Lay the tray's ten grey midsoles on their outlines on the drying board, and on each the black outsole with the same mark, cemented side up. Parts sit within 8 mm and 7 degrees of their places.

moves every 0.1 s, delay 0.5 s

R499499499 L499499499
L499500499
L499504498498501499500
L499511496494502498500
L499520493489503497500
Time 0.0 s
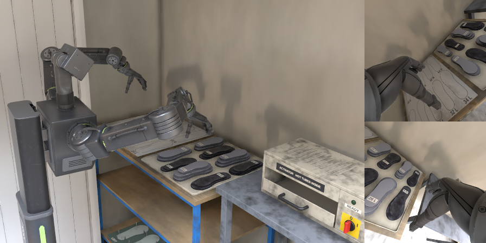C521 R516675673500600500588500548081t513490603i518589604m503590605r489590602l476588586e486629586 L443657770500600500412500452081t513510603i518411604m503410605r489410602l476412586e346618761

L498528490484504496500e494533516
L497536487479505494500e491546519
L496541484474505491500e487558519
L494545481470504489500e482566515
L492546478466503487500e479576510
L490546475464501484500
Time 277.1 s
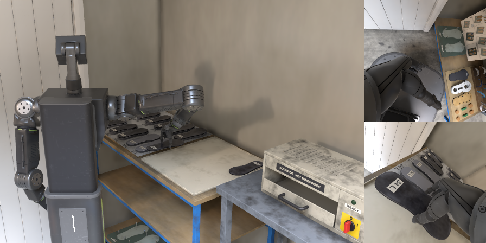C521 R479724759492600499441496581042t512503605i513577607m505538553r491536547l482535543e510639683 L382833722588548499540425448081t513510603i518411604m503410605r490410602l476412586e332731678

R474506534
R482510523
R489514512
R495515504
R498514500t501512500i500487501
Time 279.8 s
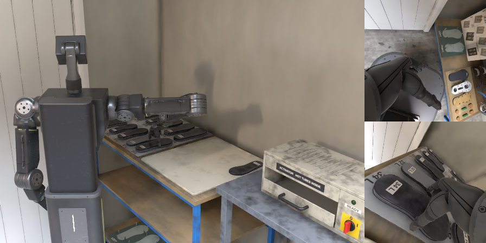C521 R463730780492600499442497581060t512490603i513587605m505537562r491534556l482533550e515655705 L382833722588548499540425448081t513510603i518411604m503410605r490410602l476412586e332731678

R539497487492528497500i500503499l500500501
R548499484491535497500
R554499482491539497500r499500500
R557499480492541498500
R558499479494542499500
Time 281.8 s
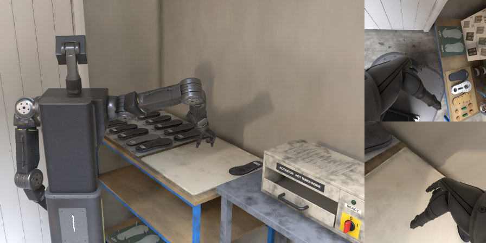C521 R530725753481598499588517545054t512494605i513584605m505537563r491534555l482533550e508632682 L382833722588548499540425448081t513510603i518411604m503410605r490410602l476412586e332731678

R546501460497544493500
R544503460496544492500
R541504462495542492500
R537505465494538492500
R530505472493531493500
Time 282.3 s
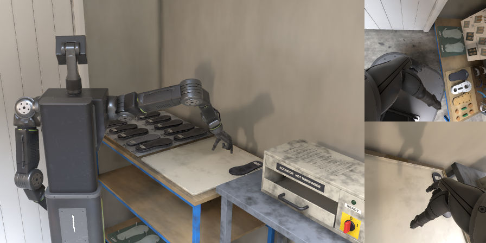C521 R551725739486599509598515487054t512494605i513584605m505537563r491534555l482533550e509633682 L382833722588548499540425448081t513510603i518411604m503410605r490410602l476412586e332731678

R522504479494523494500
R513503487495515496500
R506502493497509498500
hold
hold
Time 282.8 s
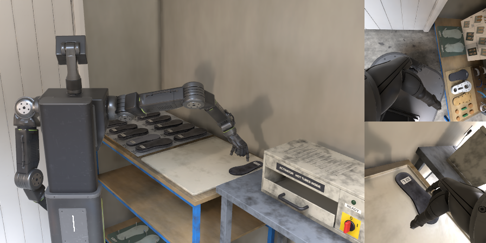C521 R570726723501600509575505434054t512494605i513584605m505537563r491534555l482533550e511638686 L382833722588548499540425448081t513510603i518411604m503410605r490410602l476412586e332731678

hold
hold
R499508505500498500500
R498517508500497500500
R498522508
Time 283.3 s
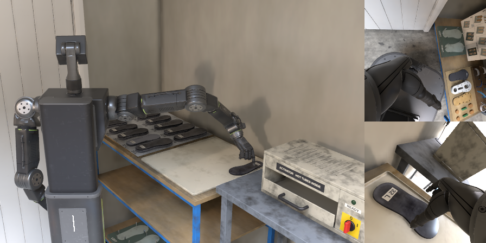C521 R576727717507600502559497419054t512494605i513584605m505537563r491534555l482533550e513643691 L382833722588548499540425448081t513510603i518411604m503410605r490410602l476412586e332731678

R498522505
R499519502
R499517500t500502500i500496500
R499513500t500505500i500494500
R499510500i500495500
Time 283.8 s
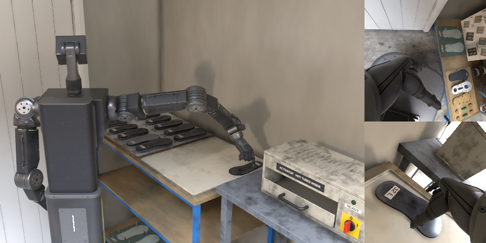C521 R576730718507600502560497420054t512494605i513584605m505537563r491534555l482533550e513644692 L382833722588548499540425448081t513510603i518411604m503410605r490410602l476412586e332731678

R498509500t500506500
R499509501t500508501i500501500
Rt500509501
Rt499509501
hold
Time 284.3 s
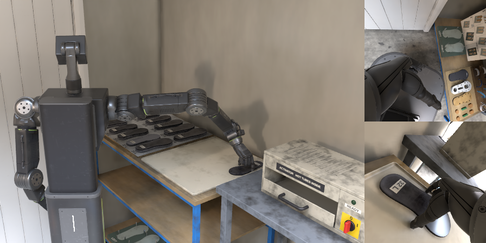C521 R576737719507600502560498420052t513493604i513580605m505537563r491534555l482533550e514648696 L382833721588548499540425448081t513510603i518411604m503410605r490410602l476412586e332731678

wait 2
R500507500
R500506500t500504501i500498500
R500504500t500512502i500490501m500500499r500500499l501500499
R500503500t500520502i500483501m500500497r500500497l501500498
R500501500t500527501i501478500
R500500500i501481500m500500497l501500498
R500500500t501524499i501484499m500500497r500500498l501500498
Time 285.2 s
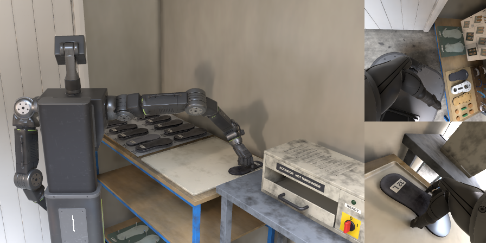C521 R575737719506600504560499420051t513495604i513581605m505537563r491534555l482533550e514648696 L382833722588548499540425448081t513510603i518411604m503410605r490410602l476412586e332731678

R500498499r500500498
R499497499m500500497r500500498l500500498
R499496499i501483498r500500498l500500498
R499494500
R499491500t501519499m500500498r500501498l500500498
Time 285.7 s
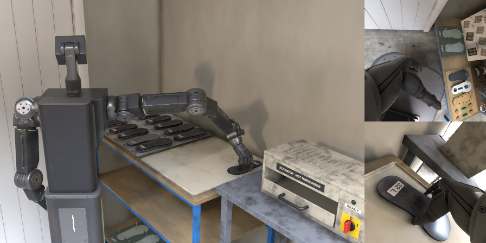C521 R576736719506600503560498420042t512499605i513571606m505537560r491534553l482533548e514648696 L382833722588548499540425448081t513510603i518411604m503410605r490410602l476412586e332731678

R499487500
R498483500500499500500
R497476502502495501500m500501498r500501498l500501499
R493471505505490504500
R484474514508480508500
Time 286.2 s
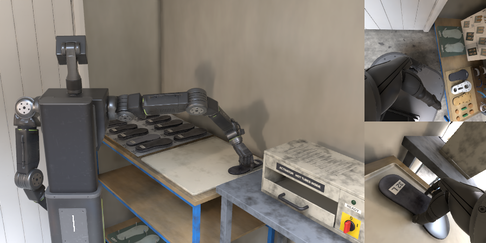C521 R576736719507600502561497420039t513503605i513572606m505537556r492533550l482533545e514647695 L382833722588548499540425448081t513510603i518411604m503410605r490410602l476412586e332731678

R474480525510471511500
R465489533511463513500
R460494538510459514500e493491479
R456498540507457513500e495496484
R455499541505457512500e497500489
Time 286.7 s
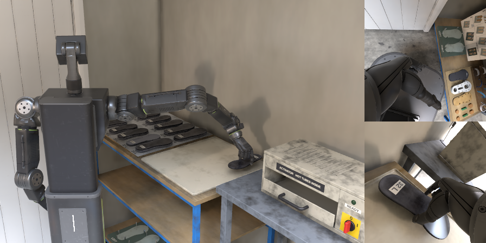C521 R575727720505600505566501425040t513503605i512572606m505538553r492535547l482534543e513643691 L382833722588548499540425448081t513510603i518411604m503410605r490410602l476412586e332731678

R453499540503457510500e499502494
R451499539502457508500
R450499538501457506500
R448499537500457504500
R446499535500457503500
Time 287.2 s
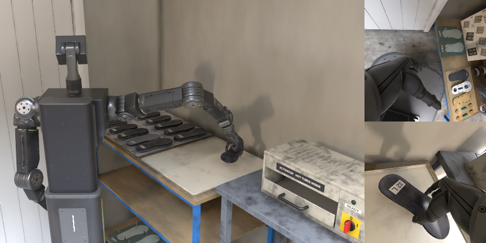C521 R560724734482598513592521467040t513503605i512572606m505538553r492535547l482534543e510636683 L382833722588548499540425448081t513510603i518411604m503410605r490410602l476412586e332731678

R445499533500457502500
R443500531500457501500
R442500530500457501500
R441500527500457500500
R441500526501457500500
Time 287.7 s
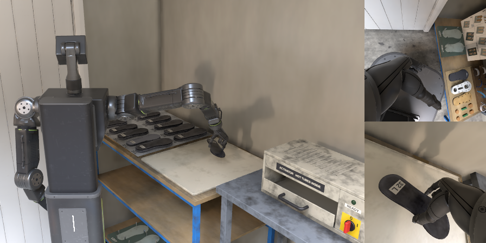C521 R541724749469595499592530523040t513503605i512572606m505538553r492535547l482534543e510637682 L382833722588548499540425448081t513510603i518411604m503410605r490410602l476412586e332731678

R440500524502457500500
R439500522502457500500
R438499520504457500500
R438499519505458499500
R438499517508458500500
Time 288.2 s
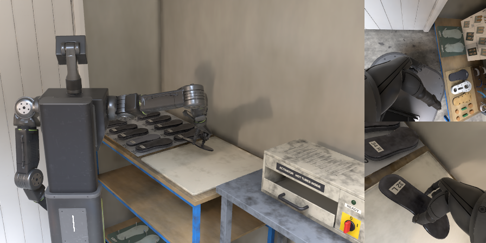C521 R519724760474595481564531571040t513503605i512572606m505538553r492535547l482534543e511639685 L382833722588548499540425448081t513510603i518411604m503410605r490410602l476412586e332731678

R438499516510458500500
R438500515512458502500
R438500513514459504500
R444500511515463505500
R451499510515468507500
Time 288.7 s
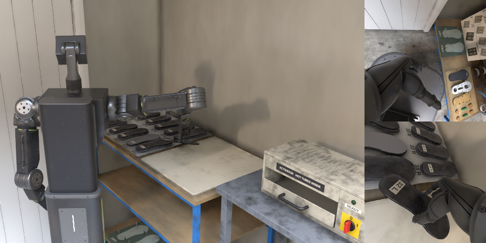C521 R495724769490596474514527595040t513503605i512572606m505538553r492535547l482534543e513643691 L382833722588548499540425448081t513510603i518411604m503410605r490410602l476412586e332731678

R462499507513475507500
R472500505510482506500
R484500503507489504500
hold
hold
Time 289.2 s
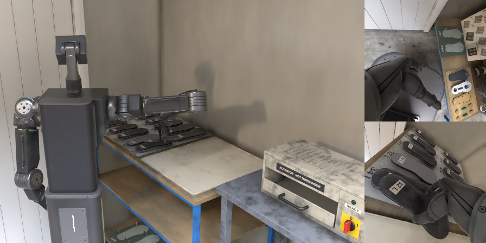C521 R472724775498599488460510591040t513503605i512572606m505538553r492535547l482534543e514649698 L382833722588548499540425448081t513510603i518411604m503410605r490410602l476412586e332731678

hold
hold
hold
R493499506
R487499514
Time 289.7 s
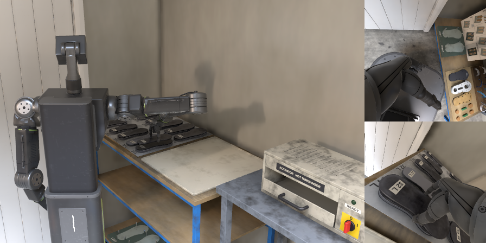C521 R464724777493600498441497581040t513503605i512572606m505538553r492535547l482534543e515652701 L382833722588548499540425448081t513510603i518411604m503410605r490410602l476412586e332731678

R480499523
R475499530
R471499536500500500500
R468499540
R469502538500499500500e489529544
R472505533e488524539
